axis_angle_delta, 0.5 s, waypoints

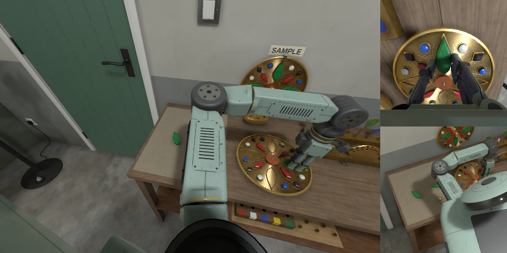R 674 -216 821, 0 1 -100, -100 -3 0, 34. Base. Camera 231 33 1307, 65 29 -70, 41 -91 0

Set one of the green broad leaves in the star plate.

position: 0.0 0.0 -0.9; rotation: -0.69 0.63 0.36 0.1; gripper: 2.7
base: 0.0 0.0 0.0
